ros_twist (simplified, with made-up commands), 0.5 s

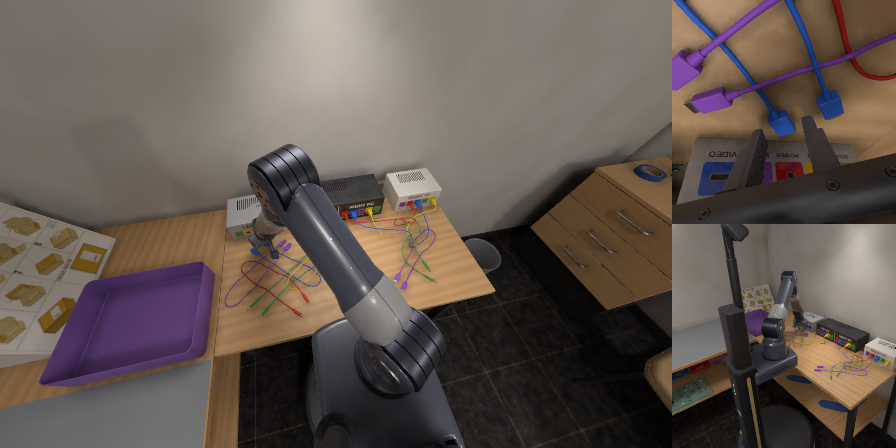R 543 320 27, 38 26 -89, -57 82 -1, 38. Base. Head -12 53. Camera 14 140 770, 59 -12 -80, -20 -98 0

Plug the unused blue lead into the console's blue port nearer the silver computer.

twist: {linear: {x: 0.001, y: -0.001, z: -0.023}, angular: {x: 0.00, y: 0.00, z: 0.00}}
gripper: {position: 0.034}
cmd_vel: {linear: {x: 0.000, y: 0.000}, angular: {z: 0.000}}
head: {pan: 0.00, tilt: 0.00}
